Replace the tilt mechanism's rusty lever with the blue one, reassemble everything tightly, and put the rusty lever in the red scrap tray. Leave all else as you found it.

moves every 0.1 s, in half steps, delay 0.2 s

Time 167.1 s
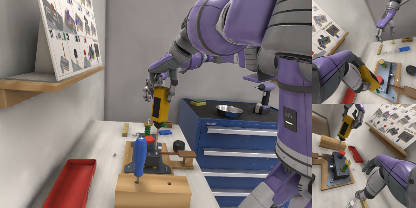C515 R500551463487598483439479423060t515510624i524584626m506584625r490540566e587495516 L507532396501600502576500435035t515479624i523428625m505428625r490457556e543486306

L507498503
L507496503
hold
hold
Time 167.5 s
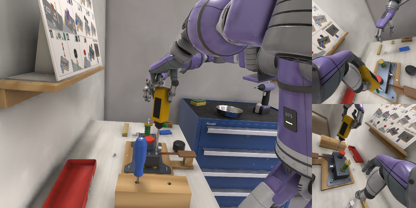C515 R500551463487598483439479423060t515510624i524584626m506584625r490540566e587495516 L508532396501600502576500435035t515479624i523428625m505428625r490457556e543487306

hold
L496500501501500497500
L492500498501498494500
L494500499
hold
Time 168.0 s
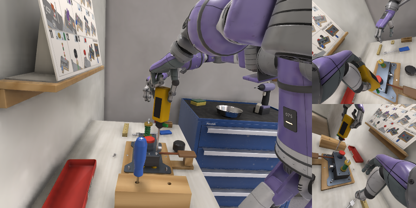C515 R500551463487598483439479423060t515510624i524584626m506584625r490540566e587495516 L508532396502600502576500435035t515479624i523428625m505428625r490457556e543486306

hold
hold
hold
L501498502
